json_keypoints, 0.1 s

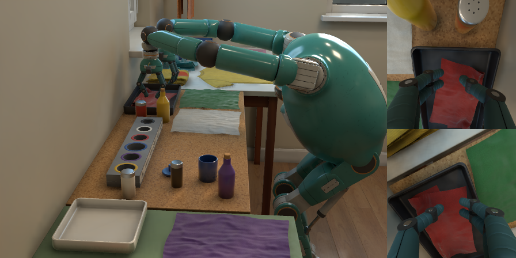R 651 -141 71, 0 -1 -100, -95 30 0, 28, tips 0 -23 145, 12 22 147, -12 22 147. L 666 63 74, 0 0 -100, 100 5 0, 28, tips 0 23 146, 12 -22 147, -12 -22 146. Base. Camera 224 1875 663, 14 -92 -37, -99 -15 0
{"right": {"points": [650.7, -139.4, 191.2, 673.5, -147.8, 71.3, 627.5, -133.3, 71.2], "thumb": [0.0, -23.1, 145.5], "index": [11.5, 22.4, 146.5], "middle": [-11.5, 22.1, 146.6]}, "left": {"points": [666.0, 62.9, 193.6, 690.3, 63.7, 73.7, 642.2, 61.4, 73.6], "thumb": [0.0, 23.2, 145.5], "index": [11.5, -22.1, 146.5], "middle": [-11.5, -22.0, 146.4]}, "base": [0.0, 0.0, 0.000]}

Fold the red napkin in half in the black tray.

{"right": {"points": [648.8, -138.4, 190.6, 670.1, -150.3, 70.6, 626.6, -128.7, 70.6], "thumb": [0.0, -23.5, 145.7], "index": [11.5, 23.0, 146.8], "middle": [-11.5, 22.4, 146.4]}, "left": {"points": [665.5, 63.6, 192.8, 689.8, 64.1, 72.9, 641.7, 62.6, 72.8], "thumb": [0.0, 23.1, 145.6], "index": [11.5, -21.8, 146.7], "middle": [-11.5, -22.3, 146.8]}, "base": [0.0, 0.2, 0.000]}
